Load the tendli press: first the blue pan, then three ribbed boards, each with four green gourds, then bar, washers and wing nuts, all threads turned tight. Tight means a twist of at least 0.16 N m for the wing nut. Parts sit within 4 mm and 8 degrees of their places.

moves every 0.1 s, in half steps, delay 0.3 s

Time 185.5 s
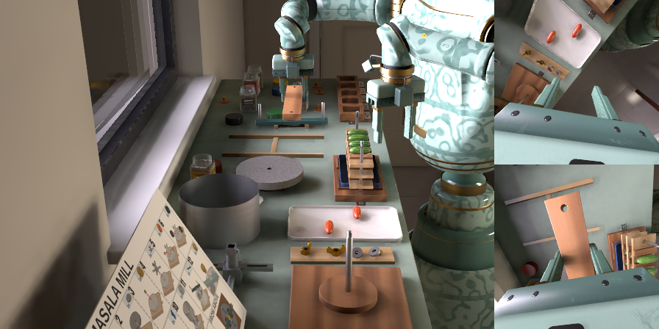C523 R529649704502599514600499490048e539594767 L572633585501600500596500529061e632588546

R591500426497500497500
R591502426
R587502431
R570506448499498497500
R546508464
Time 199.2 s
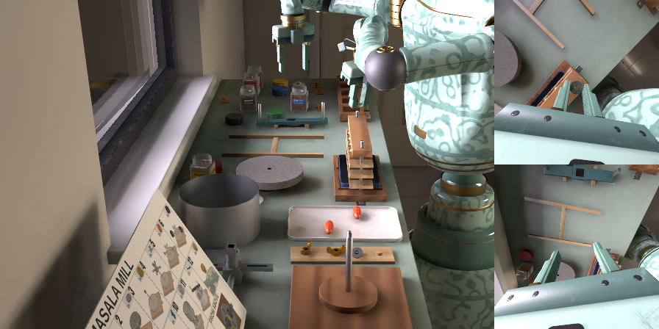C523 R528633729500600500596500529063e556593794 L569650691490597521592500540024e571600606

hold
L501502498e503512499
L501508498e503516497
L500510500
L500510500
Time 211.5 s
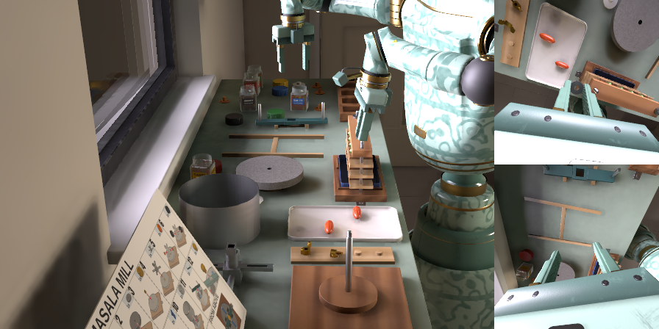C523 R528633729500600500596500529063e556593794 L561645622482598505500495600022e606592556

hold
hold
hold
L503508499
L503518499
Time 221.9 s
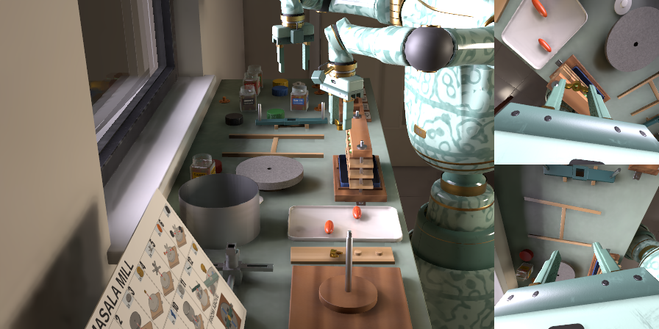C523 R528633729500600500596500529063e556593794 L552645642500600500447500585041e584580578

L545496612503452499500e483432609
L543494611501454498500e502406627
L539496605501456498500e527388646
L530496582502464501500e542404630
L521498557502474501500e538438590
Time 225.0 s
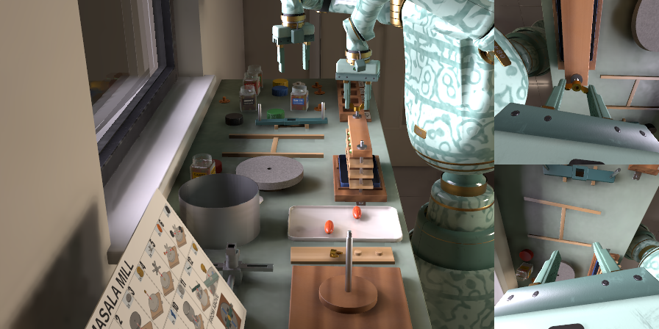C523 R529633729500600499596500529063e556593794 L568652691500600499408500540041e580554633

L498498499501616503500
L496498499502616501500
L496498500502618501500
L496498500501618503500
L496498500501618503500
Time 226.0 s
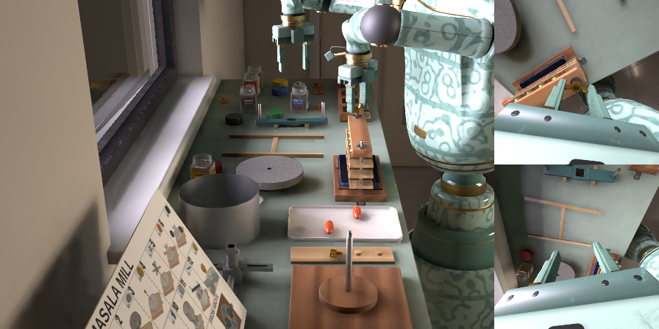C523 R528633729500600499596500529063e556593794 L569653690500600500582499558041e570580619

L494498500501618503500e500552496
L494498500500616504500
L494498500500616504500
L494500500503618503500
L494500500501618503500e504552501
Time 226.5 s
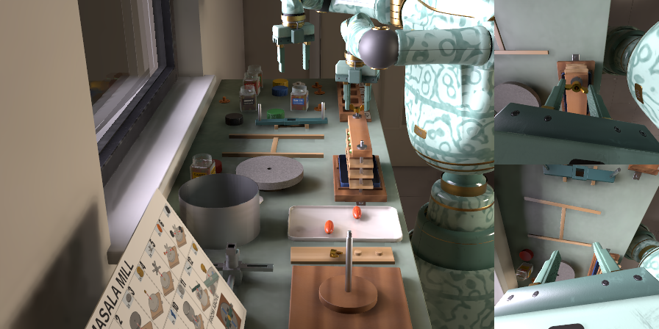C523 R529633729500600500596500529063e556593794 L569652690502600501590499456041e569592617

L494500500501616503500
L496498500501616503500
L496498500501618503500e508546507
L497498501501618503500
L498500499501616503500
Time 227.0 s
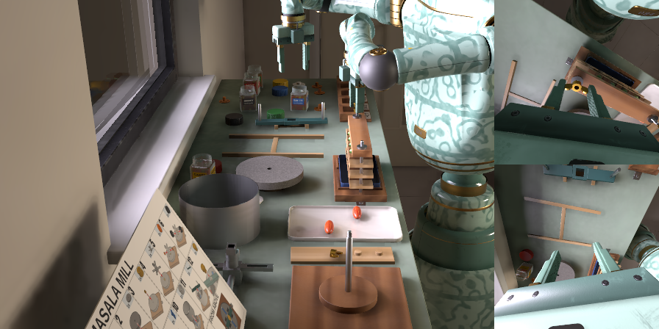C523 R528634729500600500596500529063e556593794 L569652690502600500506499400041e570604618

L499500497501616503500
L500502496499618502500e509526505
L501502498499618502500e505512504
L501504498499618502500e502504501
L501504498500610500500
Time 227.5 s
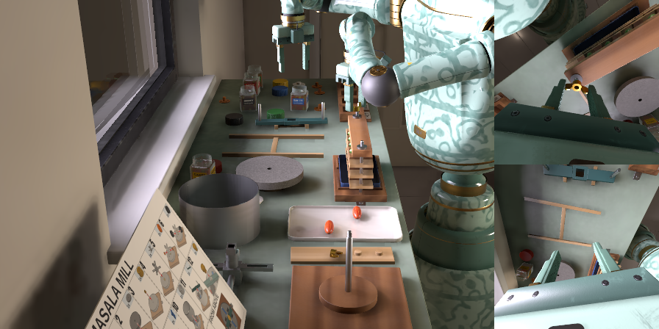C523 R528633729500600499596500529063e556593794 L568652691501600500422501437041e572615621

L501504498500570500500
L503504499500528500510
L503504499498504499509
L501504498498500499500
L501500498
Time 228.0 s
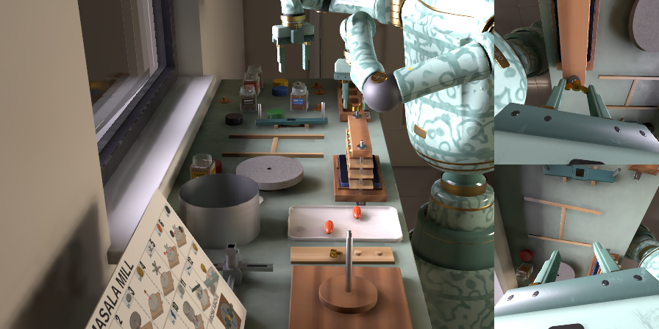C523 R528634729500600499596500529063e556593794 L568651691500600500406500535041e573618621

L503498499500492500500
L502498501500452500500
L500498500500410500500
L500500500500388500500e489458489
L502500501501386498500
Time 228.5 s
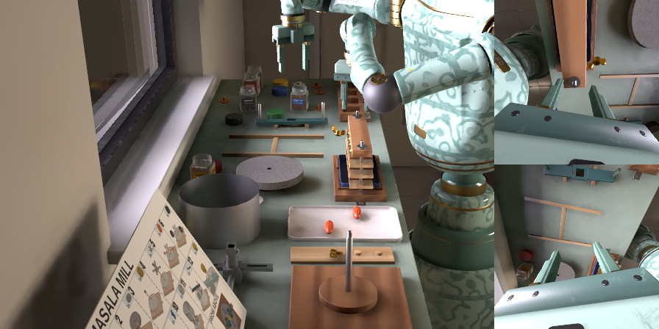C523 R528633729500600500596500529063e556593794 L568652690500600499407500536050e573618621

L502498501501384498500
L502498501501384498500e491456495
L502498501500384500500
L502498501498386499500
L500498500499386497500e496458499
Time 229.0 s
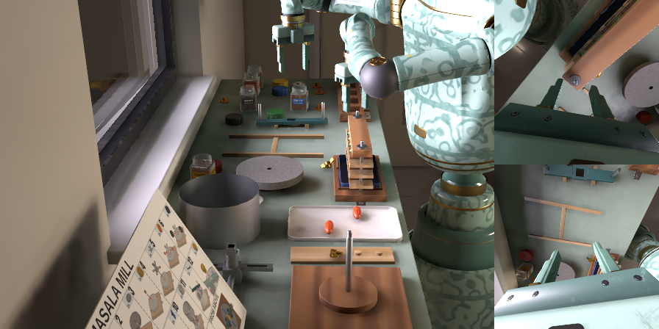C523 R528633729500600500596500529063e556593794 L568652691501600499411500455050e570607619

L500500500501386498500
L502500501500384500500
L503498499500384500500
L503498499501386498500
L501498498499386497500e502460505
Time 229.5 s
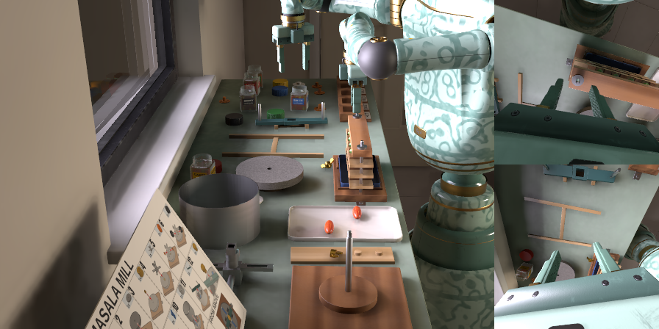C523 R528633729500600500596500529063e556593794 L568652691501600500504500400050e569596618

L502500501499384497500
L502500501498384499500
L502498501500384500500
L503498499500384500500
L503500499501386498500
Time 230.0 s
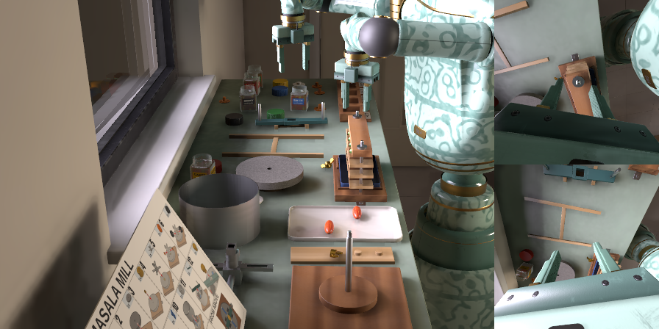C523 R528634729500600500596500529063e556593794 L568652690501600501589500454050e570583619

L503500499499384497500
L502498501499384497500
L504498501500386500500
L504500501500386500500
L503500499499384497500
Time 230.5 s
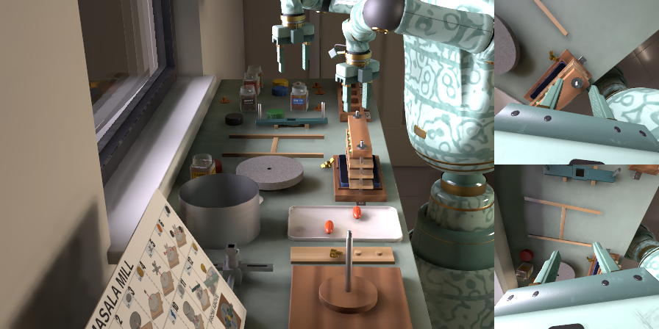C523 R528633729500600500596500529063e556593794 L568652690500600501584500554050e572570623

L500498500499384497500e514474520
L502498501500384500500e503494503
L502500501500386500500
L502500501498384499500
L502500501498384499500
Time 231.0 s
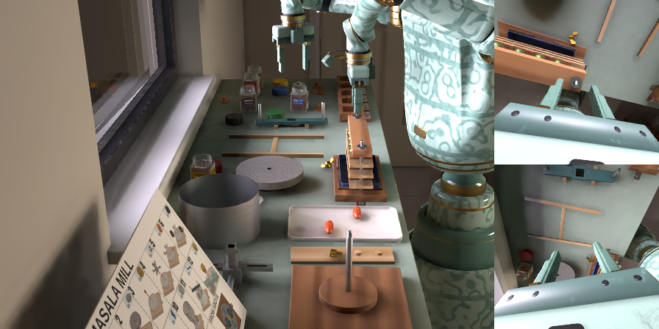C523 R528633729500600500596500529063e556593794 L568652690500600499495500600050e577558629

L502500501500392500500
L500500500500432500500
L500498500500474500500
hold
hold
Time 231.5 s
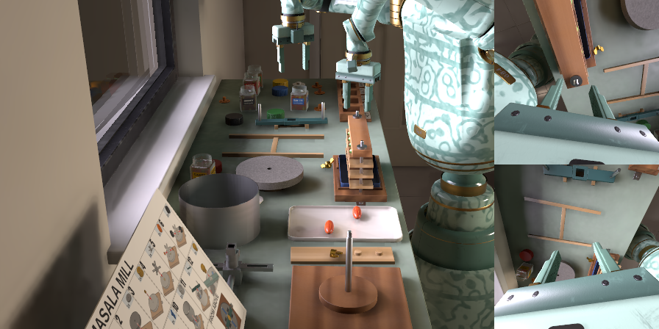C523 R528633729500600499596500529063e556593794 L568652691500600499417500555050e582551636

L495484496
L488470493500508500470
L482472491497536501500
L481484493496568505500
L483492494493588506500
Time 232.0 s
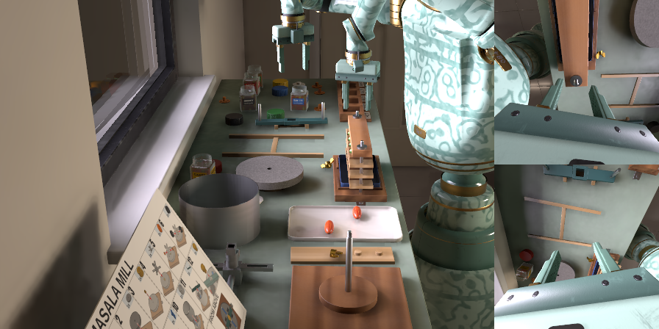C523 R528634729500600500596500529063e556593794 L568652691500600499407500537050e584549637

L485494494493596508500
L487496495493600508500
L487496495493600508500
L485496494493600508500
L483496494493600506500
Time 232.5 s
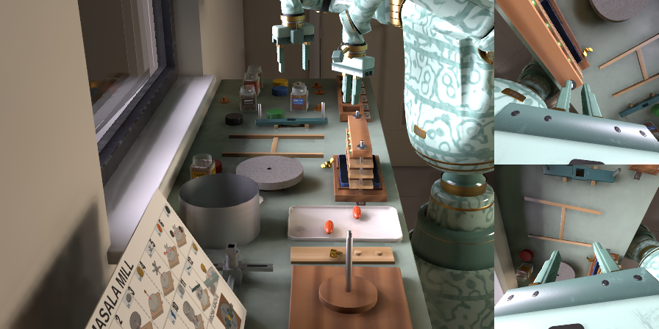C523 R528634729500600499596500529063e556593794 L563647689496600496436500577020e580553630

L482496495493600506500
L482498495493598508500
L482498495495600509500
L482498495495600509500
L482500495499600508500
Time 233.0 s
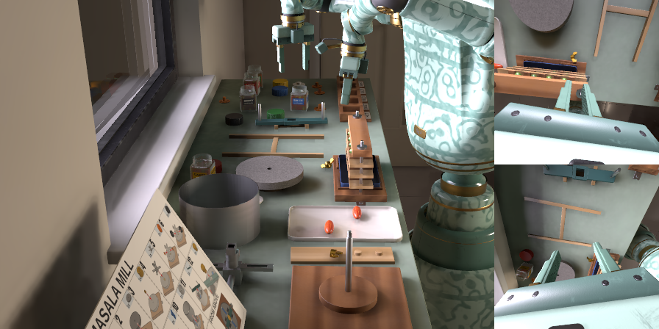C523 R528633729500600499596500529063e556593794 L559646687486599498530506595020e575562622

L485500499506600507500
L485500499509600504500
L487502499511600504500
L490506498511600504500
L491506496510600506500
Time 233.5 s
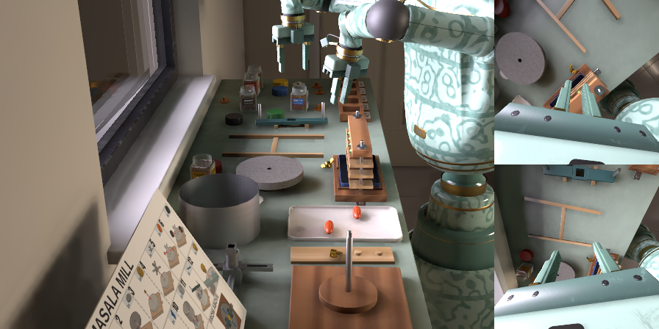C523 R528633729500600499596500529063e556593794 L555646686484598511593511535020e572576610

L493508497509600505500
L494510498509600504500
L495510496509600504500
L496512494511598504500
L494520493510594506500
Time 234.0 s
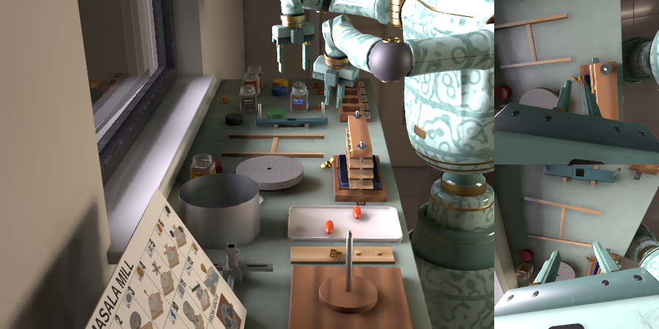C523 R528633729500600500596500529063e556593794 L552647686501596528585514449020e572595601

L492532493509582505500
L488560493506550502500
L485590494502518501500
L489606496
L494602498
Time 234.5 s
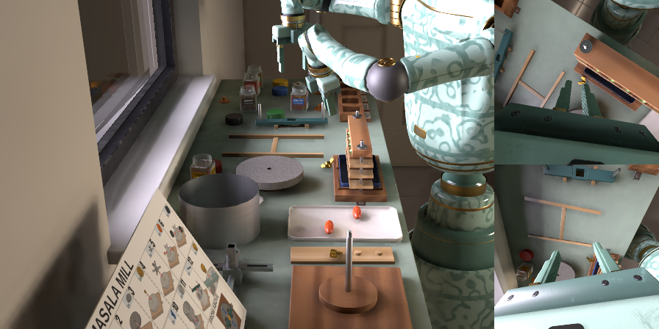C523 R528633729500600500596500529063e556593794 L550652684523594526519522404020e572606606

L500582500
L500556500
L500528500
hold
hold
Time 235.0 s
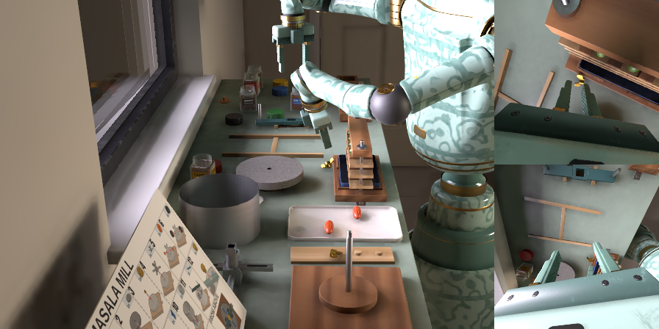C523 R528633729500600500596500529063e556593794 L548676683525593525510523403020e576622610

hold
L496508494
L491518490501498498500
L492528493
L497530497501500498500
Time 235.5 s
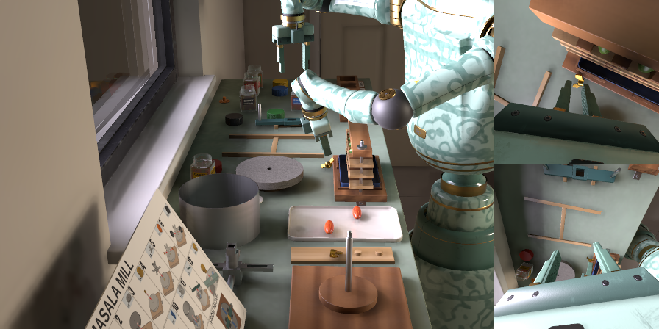C523 R528633729500600500596500529063e556593794 L548680683525594525510523403020e577624610

L504528501501500498500
L507522505
L507518505
L505514504
L504508501
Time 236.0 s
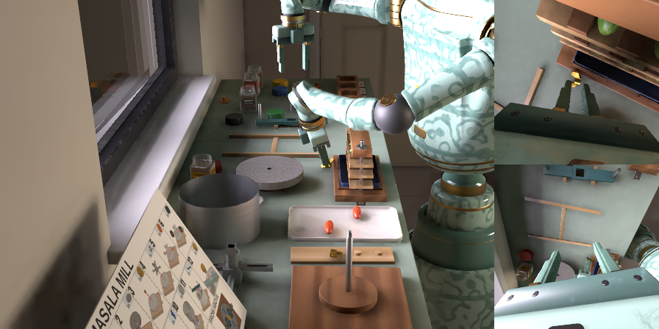C523 R528633729500600500596500529063e556593794 L547687682527593526512523404020e578628612

hold
hold
L500500500500500500495
hold
L500498500500500500495
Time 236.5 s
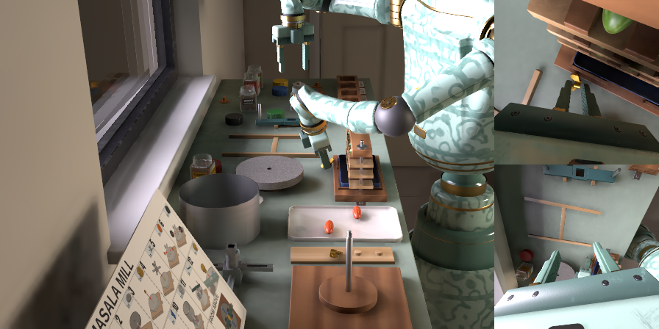C523 R528633729500600500596500529063e556593794 L548690683526593526512523403020e579630613

hold
L500498500500500500497
hold
hold
hold
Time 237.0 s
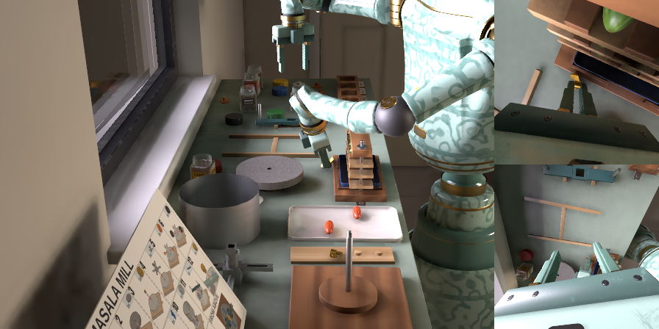C523 R528633729500600500596500529063e556593794 L548690683526593526512523403011e579629613

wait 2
R503498493496502499495 L497488497
R505498482489506496500 L491472495
R507498471481512493495 L487452495
R509496461474516490495 L484434498
R511496455471518487500 L481416504503500503500
R509494454471518487500 L481410505507498505500
R509494454470520488500 L483416506517494511500
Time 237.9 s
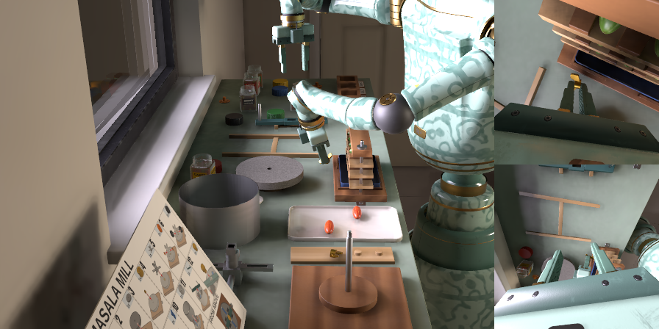C523 R529633725503600492597499525054e556594794 L546685682526593526512523403011e578627612

R510494452470520488500 L484426509526490516500
R512494453468518488500 L486432509529490520500
R509494454468518488500 L485432511531490520500
R508494456469518486500 L483432511531490520500
R508492456471518487500 L484434509530488518500
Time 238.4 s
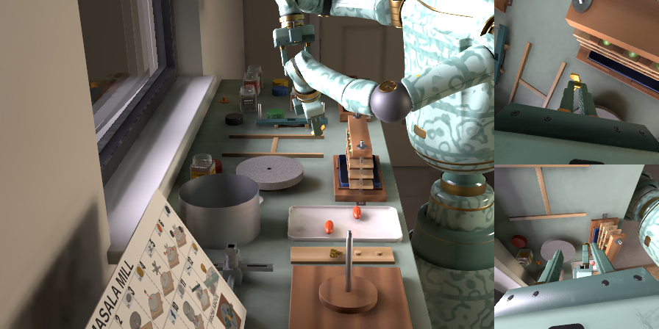C523 R531632713510593466599492509053e558596795 L541664684518591537513535407011e575619606

R508492456470518488500 L486434509530488518500
R508492458472518489500 L486436509529490520500
R506494468478514491500 L489448506522492515500
R504496478483510494500 L494464504515496510500
R502498490 L497482501509498505500
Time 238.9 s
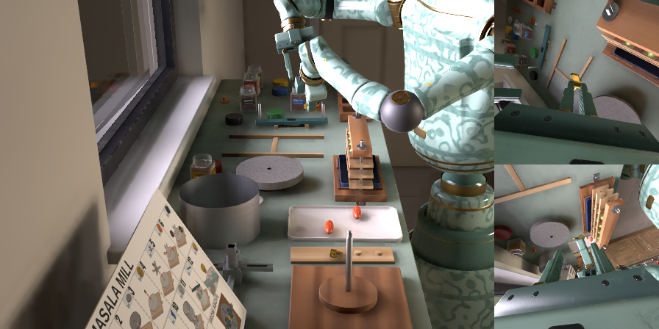C523 R534631701512579440598481496053e560600797 L536646687498579561514560422011e579621596

hold
hold
hold
hold
hold
